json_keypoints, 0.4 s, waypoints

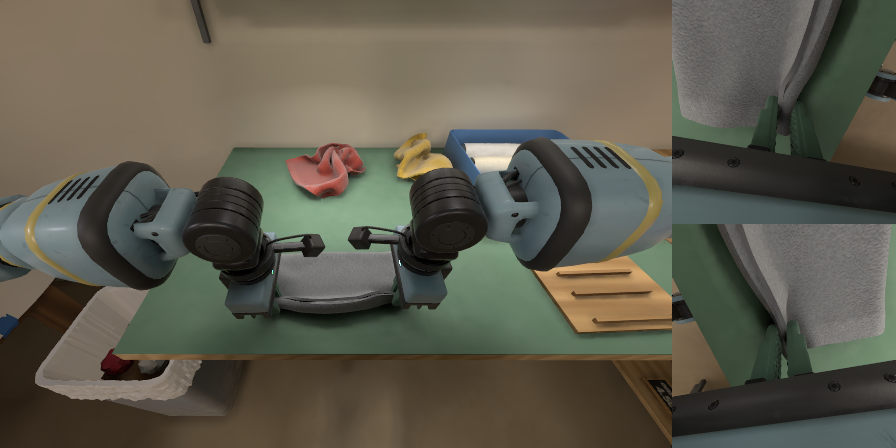R 443 -107 24, 7 5 -100, 100 1 7, 8. L 432 106 20, 8 -5 -100, -100 -1 -8, 14. Base. Head 0 45. Camera 223 0 414, 71 0 -71, 0 -100 0
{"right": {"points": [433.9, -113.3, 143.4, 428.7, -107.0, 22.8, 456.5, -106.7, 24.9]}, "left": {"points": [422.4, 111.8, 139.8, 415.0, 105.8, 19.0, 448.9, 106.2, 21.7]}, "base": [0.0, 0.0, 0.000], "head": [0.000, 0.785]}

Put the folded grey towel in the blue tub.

{"right": {"points": [438.5, -112.5, 149.3, 435.7, -107.0, 28.8, 461.4, -106.7, 30.9]}, "left": {"points": [428.2, 112.4, 145.8, 422.8, 105.9, 25.1, 453.1, 106.1, 27.6]}, "base": [-0.3, -0.1, 0.000], "head": [0.000, 0.782]}
